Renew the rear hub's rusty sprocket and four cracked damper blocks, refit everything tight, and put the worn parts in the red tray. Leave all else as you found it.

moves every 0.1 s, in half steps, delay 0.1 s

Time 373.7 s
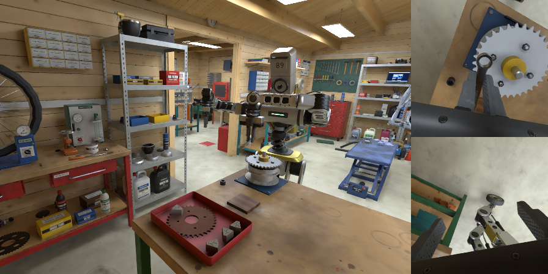C515 R502577608500600500507500600110e522550672 L556577514500600500590500456012e627524494

L445516545500390500500
L445516545500390502500
L445516545500390502500
L445516547500390502500
L455528539500408502500e459504548
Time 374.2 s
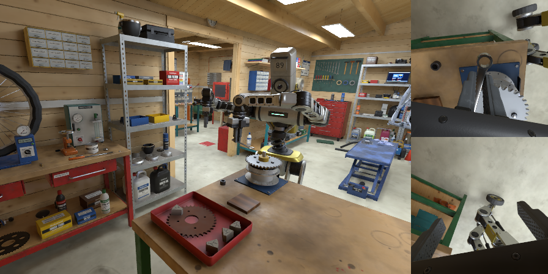C515 R502577608500600500507500600110e522550672 L541582527500600500585500553012e612523506

L472554525502442502500e472516527
L488568510503470503500
L495564503
L498544502
L500520502
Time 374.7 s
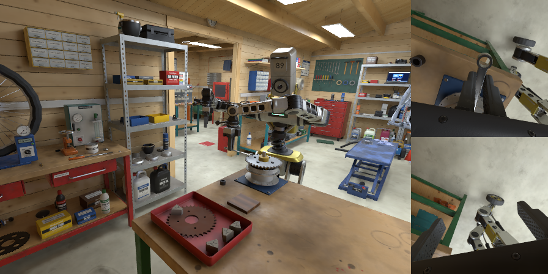C515 R502577608500600500507500600110e522550672 L536596532499600501558500582012e605528512

hold
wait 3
L500500498
hold
L502500498
hold
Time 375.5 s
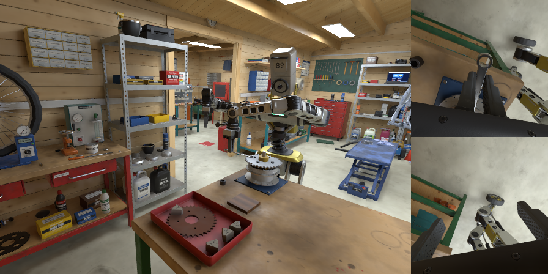C515 R502577608500600500507500600110e522550672 L536597531499600501558500582012e605529512

L500500500
hold
L502500498
L508500493
L511500494500502500500
L515500505500508500500
L520500519500518500500
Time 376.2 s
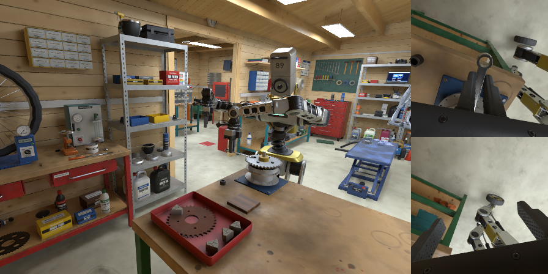C515 R502577608500600500507500600110e522550672 L537597531499600501558500581012e606529511

L528500529500530500500
L533500526500534498500
L533500517500530498500
L529498508500522498500
L527500500500516498500
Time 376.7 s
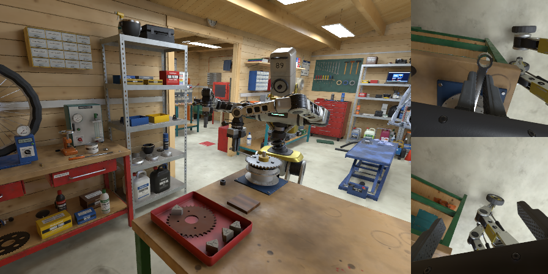C515 R501577608500600500507500600110e522550672 L543597537498600501577501564012e609527508

L524500501500514498500
L521500505500516500500
L518500504498512500500
hold
L505500497
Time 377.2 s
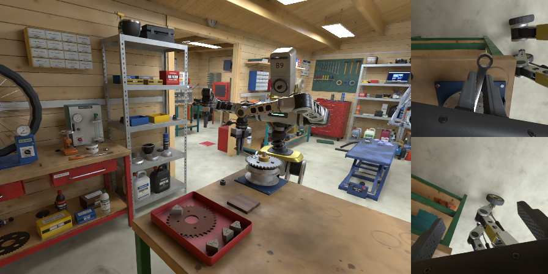C515 R501577608500600500507500600110e522550672 L549597538498600502585501552012e613525505

hold
hold
L519500506498516498500
L534500514498532498500
L546500516498542498500
L552500514500548498500
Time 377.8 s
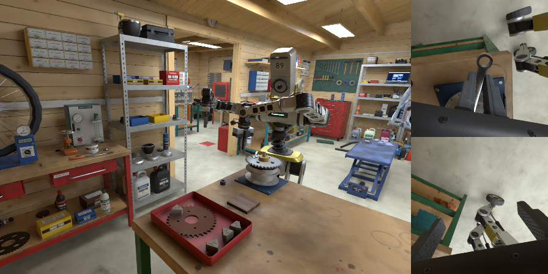C515 R501577608500600500506500600110e522550672 L553597540498600502593501538012e614525504

L559500509498552498500
L565500504498554498500
L570500497498558498500
L572500489499560496500
L572500481499562496500
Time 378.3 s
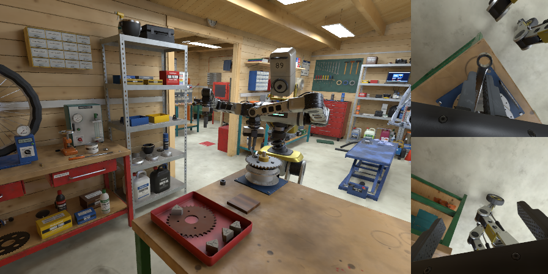C515 R501577608500600500507500600110e522550672 L568597543498600502599502488012e622524497

L572500473497564495500
L570500462497562497500
L565500455497562497500
L556500449497560497500
L549500445495556497500
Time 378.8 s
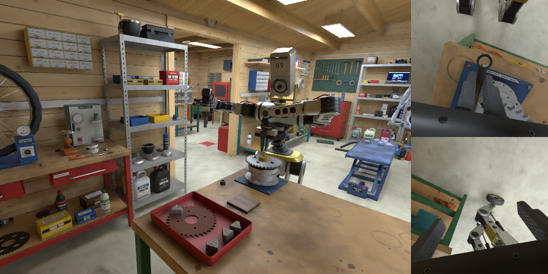C515 R501577608500600499507501600110e522550672 L585597536499600503576502435012e636526488

L542500442495552497500
L536500440495548497500
L527500440495544497500
L522500446494538499500
L513500460494522499500
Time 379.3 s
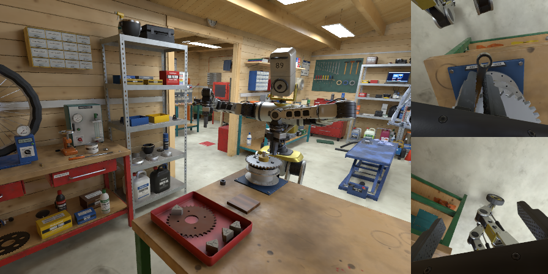C515 R501577608500600499507501600110e522550672 L593597525501600503539502408012e650530483

hold
L504500480494500499500
hold
hold
L497500497495490497500
L492500510495484497500
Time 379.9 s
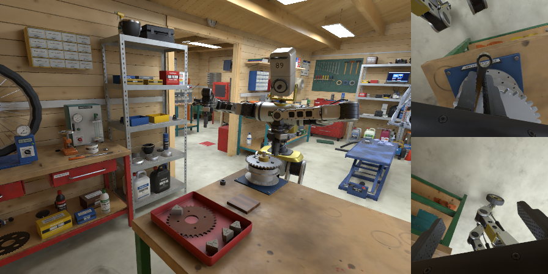C515 R501577608500600499507501600110e522550672 L594597523501600503532502405012e653531482

L492500510498486498500
L498500508
L512500513
L520500529500492500500e497490503
L498498549500468500500e466480513
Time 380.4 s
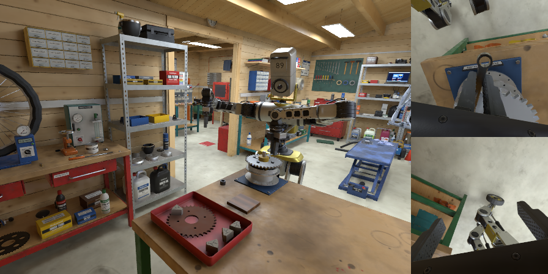C515 R502577608500600500506500600110e522550672 L594597525502600501539500408012e650530483

L465496564500442500500
L438496568500426500500
L425496563500418500500
L415498551500416502500
L407500539500416502500
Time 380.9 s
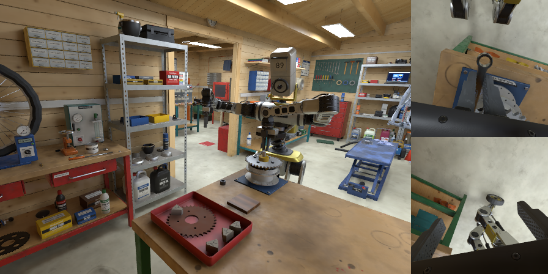C515 R501577608500600500507500600110e522550672 L584596541502600502580499440012e633525490

L403502522502416502500
L404502510502418502500
L420502499500430502500
L440504495500448500500
L466502495500470500500
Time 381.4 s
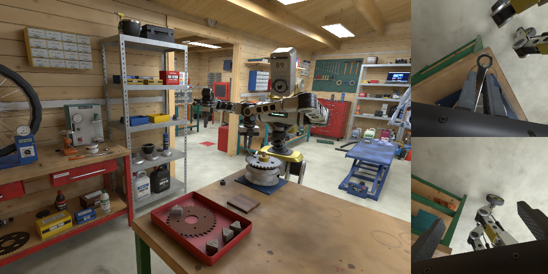C515 R501577608500600500507500600110e522550672 L560597547500600503599500511012e615525502

hold
hold
hold
L502500492
L505500487500502502500
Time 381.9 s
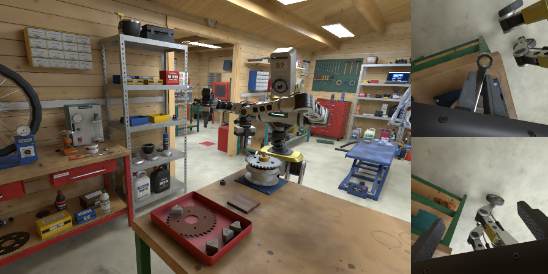C515 R502577608500600500506500600110e522550672 L556597546500600503597500524012e613525504

L512500490500506500500
L521498498500514500500
L534498503500526500500
L543500501498534500500
L540500494498530498500
